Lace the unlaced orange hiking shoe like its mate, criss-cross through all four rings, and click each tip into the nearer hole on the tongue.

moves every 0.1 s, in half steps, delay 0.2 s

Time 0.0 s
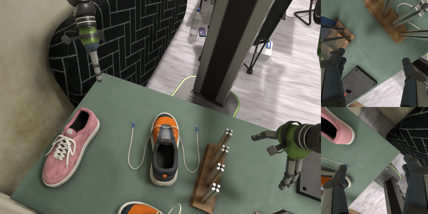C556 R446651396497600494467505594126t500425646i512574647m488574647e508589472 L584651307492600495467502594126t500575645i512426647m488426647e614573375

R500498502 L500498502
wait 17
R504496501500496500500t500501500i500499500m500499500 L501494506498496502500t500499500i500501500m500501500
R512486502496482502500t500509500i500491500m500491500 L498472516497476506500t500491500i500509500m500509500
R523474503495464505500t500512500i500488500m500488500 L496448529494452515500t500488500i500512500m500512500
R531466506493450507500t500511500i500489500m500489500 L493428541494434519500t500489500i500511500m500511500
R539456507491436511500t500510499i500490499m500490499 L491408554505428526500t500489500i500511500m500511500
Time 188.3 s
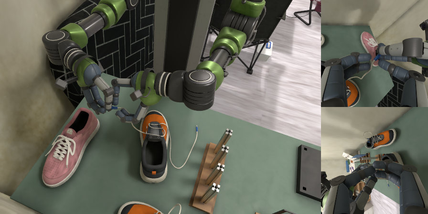C556 R470627330550554432446581525000t500493629i512505630m488507630e471613450 L474629333425564484446454570014t500516629i512485630m488485631e568612405

hold
hold
hold
L502498502
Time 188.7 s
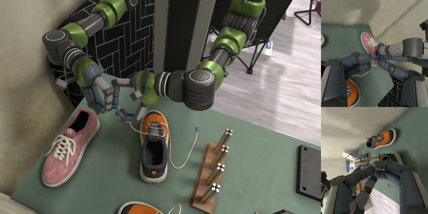C556 R470627330550554432446581525000t500493629i512505630m488507630e471613450 L474629333425564484446454570012t500515629i512486630m488486631e568612405

L508492503
L519484506
L536480512501496496500
L552484515503490490500
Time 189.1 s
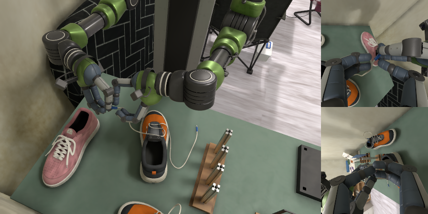C556 R470627330550554432446581525000t500493629i512505630m488507630e471613450 L475629333425564484446454570012t500515629i512486630m488486631e568612405

L571492521504480481500
R500500502 L584502524507474473500
R496510502498494500500 L588516525506468469500
R492524503496488501500 L584532524506466469500
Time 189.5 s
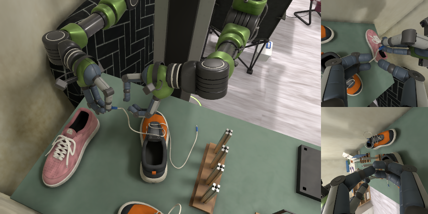C556 R470627330550554432446581525000t500493629i512505630m488507630e471613450 L484627335431569480438457565012t500515629i512486630m488486631e571613410

R486534504496482501500 L573552519506466469500
R484538504496480501500 L564568514504466469500
R484540504496480499500 L556578511502464469500
R484540504494480499500 L552584512502464469500
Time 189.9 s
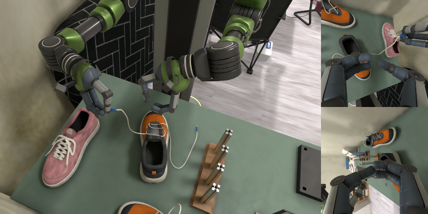C556 R469631330555553435445581519000t500493629i512505630m488507630e470613447 L498633339449581471419468550012t500515629i512486630m488486631e576613421

R486538504494478501500 L552588512500464470500
R487538506494478501500 L550588510498464470500
R486538504494480501500 L541582509497470476500
R486538504494480499500 L527574507498480484500
